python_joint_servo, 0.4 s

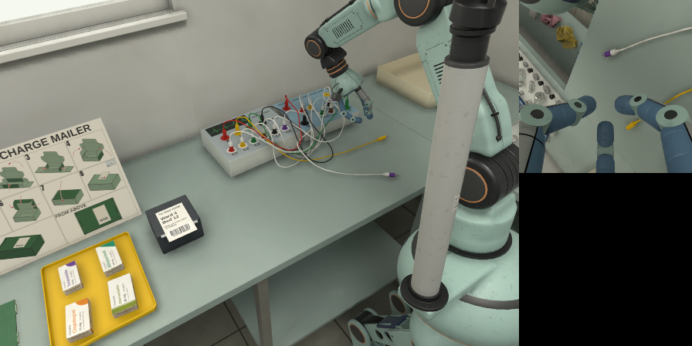R joints -3 22 97 -17 85 7, 369 -51 185, -49 -31 -82, 86 -5 -50, 23, tips 0 -19 147, 17 10 147, -17 9 147. Torso joints 269. Base. Camera -297 667 785, 67 -35 -65, -51 -86 -6
arm.servo_j([-0.052, 0.385, 1.690, -0.293, 1.483, 0.128])
arm.gripper.move(0.023)
arm.move_thumb(0.000, -0.019, 0.147)
arm.move_index(0.017, 0.010, 0.147)
arm.move_middle(-0.017, 0.009, 0.147)
torso.move(0.269)
base.move(0.000, 0.000, 0.000)

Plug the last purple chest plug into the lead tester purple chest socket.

arm.servo_j([-0.172, 0.395, 1.904, -0.394, 1.371, -0.124])
arm.move_middle(-0.017, 0.010, 0.147)
